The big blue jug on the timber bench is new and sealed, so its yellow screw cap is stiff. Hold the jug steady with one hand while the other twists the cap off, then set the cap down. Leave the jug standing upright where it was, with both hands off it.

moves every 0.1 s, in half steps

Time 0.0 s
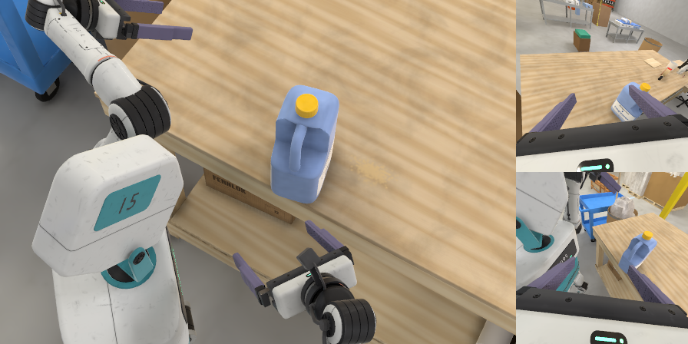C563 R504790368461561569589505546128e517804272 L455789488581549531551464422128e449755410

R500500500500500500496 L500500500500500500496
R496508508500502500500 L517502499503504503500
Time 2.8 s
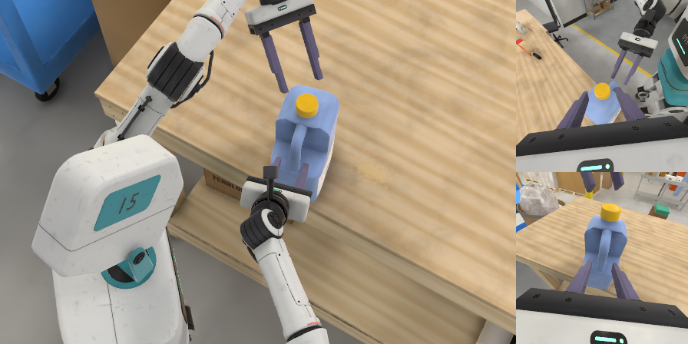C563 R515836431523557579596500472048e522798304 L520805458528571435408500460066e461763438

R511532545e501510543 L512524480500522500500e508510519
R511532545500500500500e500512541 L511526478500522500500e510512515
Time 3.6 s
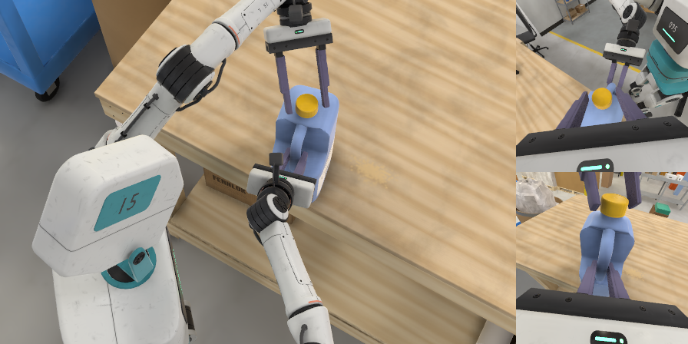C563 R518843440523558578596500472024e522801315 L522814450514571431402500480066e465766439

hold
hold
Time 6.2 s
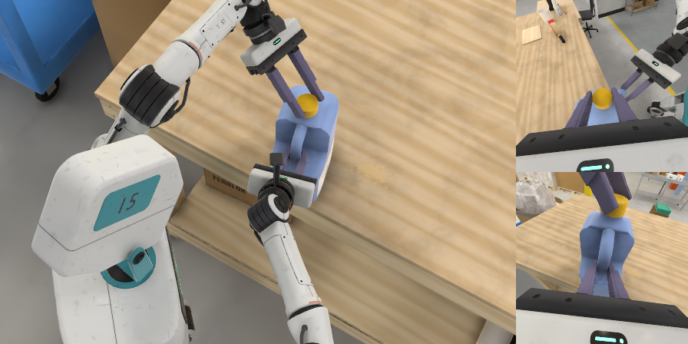C563 R518843440523558578596500472024e522801315 L524814451554571454435500424046e452756420

L507498505500444500500e467490421
L505498506500452500500e457490442
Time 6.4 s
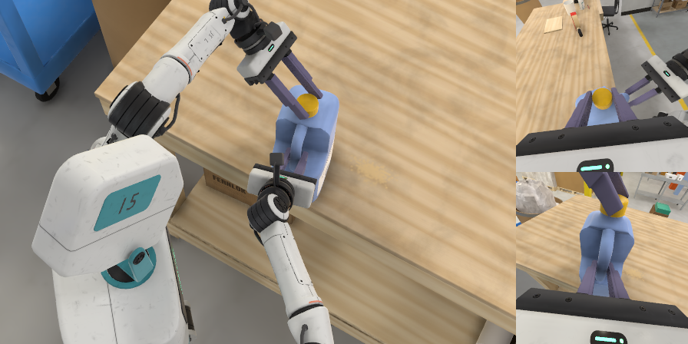C563 R518843440523557579596500472024e522801315 L525814452562571466452500412046e448755411

L504500505500466500500e463494461
L503500503500478500516
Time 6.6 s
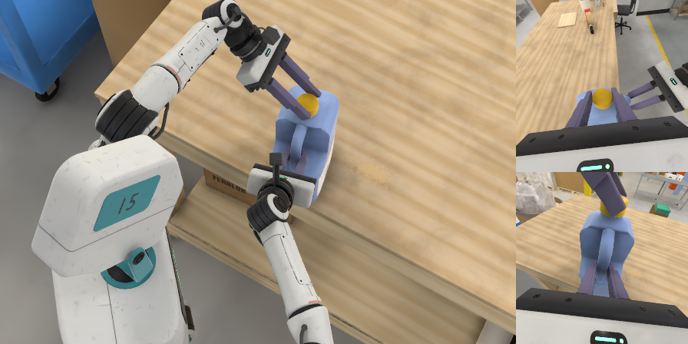C563 R518843440523557578596500472024e522801315 L525814452565571473462500407046e444754407

L503500503500490500500e488498489
hold
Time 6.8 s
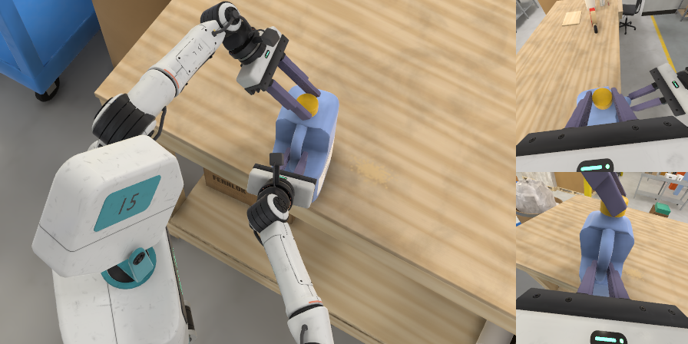C563 R518843440523557579596500472024e522801315 L525814452566571475465500406055e443754405

L503500503500500500500
L502500499500502500500
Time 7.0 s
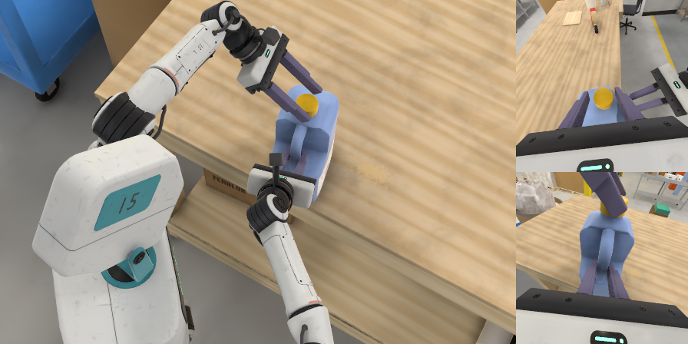C563 R518843440523557579596500472024e522801315 L525814453566571475465500406062e443754405

L499500496500520500500e522502521
L498500494500544500500e551510546
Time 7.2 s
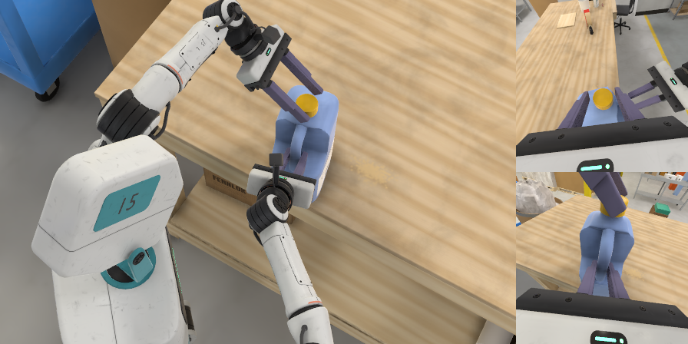C563 R518843440523557579596500472024e522801315 L525813452563571468455500411062e445754407

L498502494500568500500e569520578
L496502493500586500500
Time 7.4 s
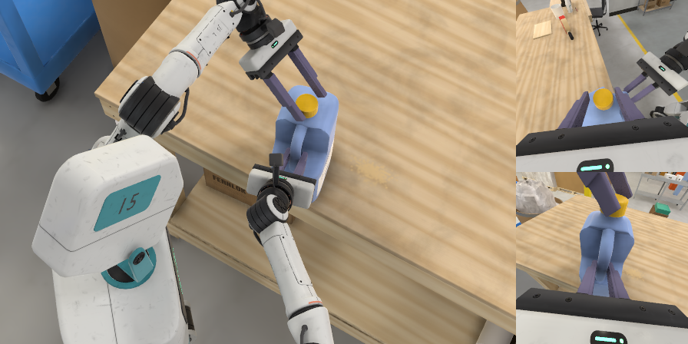C563 R517843440523557579596500472024e522801315 L525814451551571452432500427062e452756415

L492500494500592500500
L489500496500590500500
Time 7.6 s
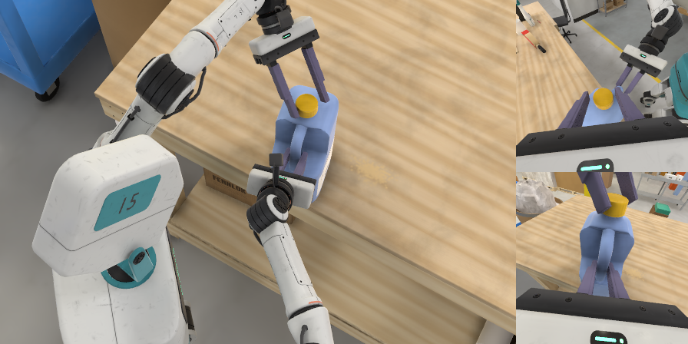C563 R517843440523557579596500472024e522801315 L523814450531571437410500455062e458759429

L492500496499568498500
L496500498499538498473
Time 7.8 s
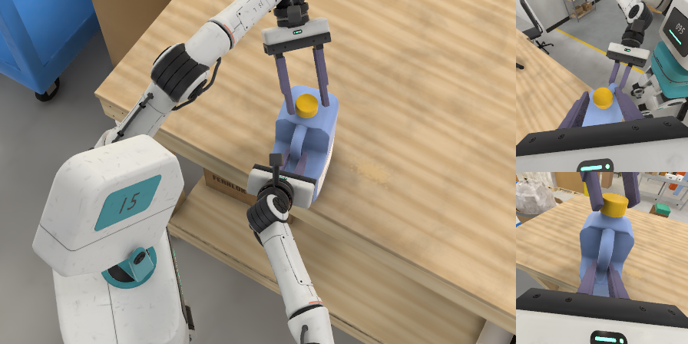C563 R517843440523557579596500472024e522801315 L523814450516571431403500477062e463764438

L497498500500514500500
L500498500
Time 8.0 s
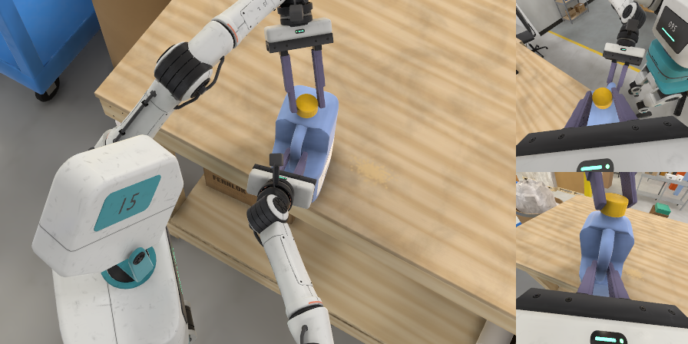C563 R517843440523557579596500472024e522801315 L522814450514571431402500480046e464765440

hold
hold
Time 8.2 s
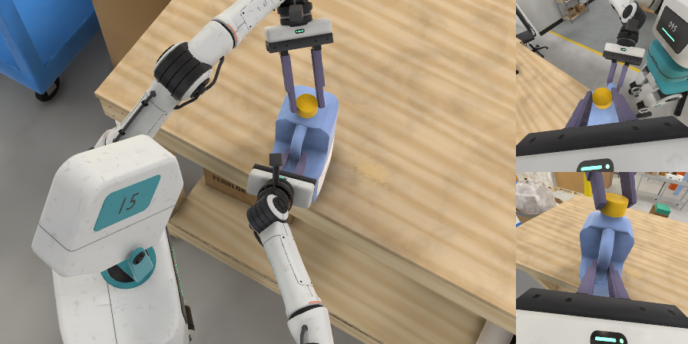C563 R517843440523557579596500472024e522801315 L522814450514571431402500480046e464765440

hold
Le488494510
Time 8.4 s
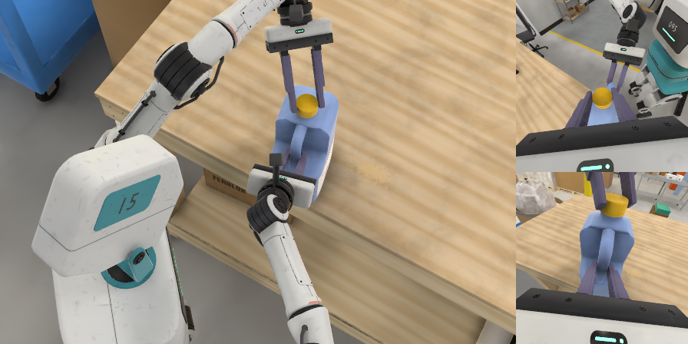C563 R517843440523557579596500472024e522801315 L522814450514571431402500480046e464765440

Le480492519
L502500499499492498500
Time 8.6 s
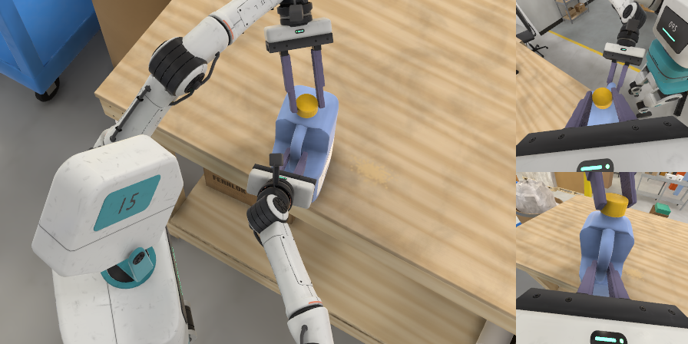C563 R517843440523557579596500472024e522801315 L522814450515571431402500479046e462764442

L504500499499478498500
L506500501500460500500
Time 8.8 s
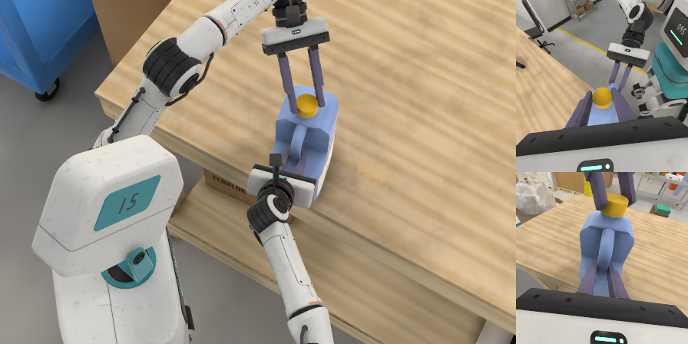C563 R518843440523557579596500472024e522801315 L523814450522571433405500469046e460762440

L508500501500442500500
L510500502500432500500
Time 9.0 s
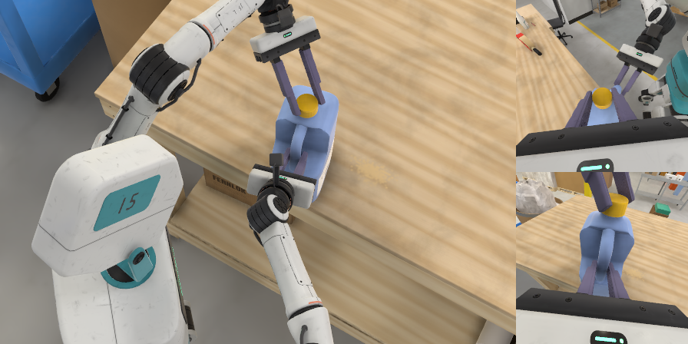C563 R518843440523557579596500472024e522802314 L523814451537571440415500447046e455758433

L510500502500430500500
L509500505500430500500
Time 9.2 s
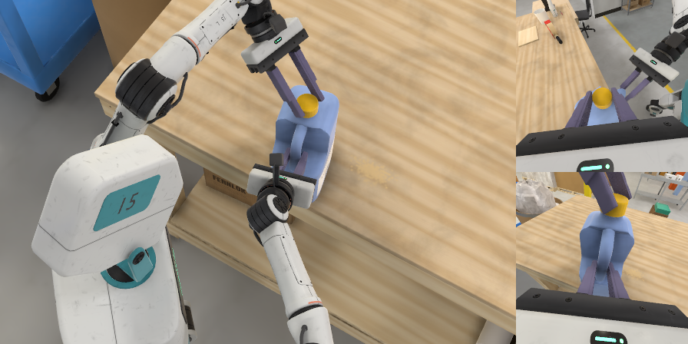C563 R518843440523557579596500472024e522802315 L524814451552571452433500426046e451755423

L508498506500430500500e467492397
L508498506500442500500e462494420
